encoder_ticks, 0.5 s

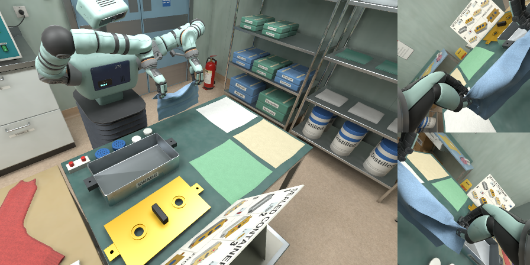R joints 138 31 -87 105 -123 99 -105, 431 89 1046, 1 0 -100, 100 -1 1, 0, tips 13 37 103, 17 50 104, 3 49 104. L joints 121 106 -86 137 110 -84 84, 434 282 1045, 1 0 -100, -100 1 -1, 0, tips 13 -34 104, 18 -45 105, 3 -44 104. Torso joints 171. Base. Camera 1123 -320 1517, -56 52 -65, 64 76 6
3618,2399,1055,3246,647,3170,852,0,13,37,103,17,50,104,3,49,104,3430,3259,1068,3605,3295,1094,3001,0,13,-34,104,18,-45,105,3,-44,104,171,0,0,2048

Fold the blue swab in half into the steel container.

3582,2337,1030,3271,598,3152,949,0,15,46,98,17,42,102,4,45,103,3347,3319,1030,3671,3166,1190,2985,0,14,-47,98,17,-34,101,3,-41,102,171,0,0,2048
